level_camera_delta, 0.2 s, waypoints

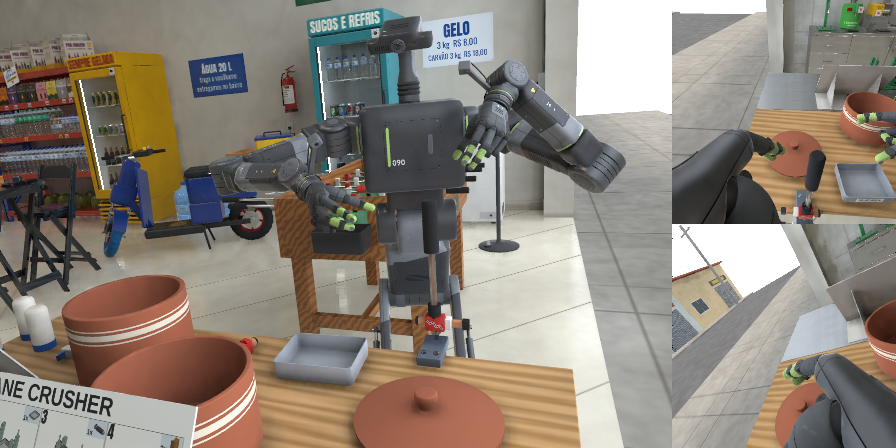R 26 237 976, 85 38 -36, -39 0 -92, 96, tips 15 -12 123, 23 106 124, 6 106 125, -10 40 67, -21 39 60. L 258 158 1070, -58 81 1, 2 0 100, 96, tips 15 12 123, 23 -104 125, 7 -107 126, -10 -40 66, -21 -39 60. Base. Camera 556, -2 25 97, 100 10 0

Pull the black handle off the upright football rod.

R481531523507499516500t500500500i499500500m499500500r500500500l500500500 L489527473500483500500t500500500i500499500m500500500r500500500l501500499 B500500500
